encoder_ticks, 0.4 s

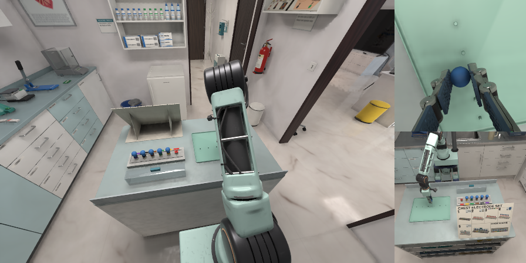R joints -4 45 -24 90 22 49 -118, 566 -122 952, 0 -1 -100, 100 0 0, 29. Torso joints 430. Base. Camera 2 122 1572, 72 -11 -68, -16 -99 0
2004,2563,1776,3073,2294,2608,707,29,430,0,0,2048

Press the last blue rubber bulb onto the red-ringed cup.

1874,2524,1763,3120,2293,2606,814,19,431,0,0,2048
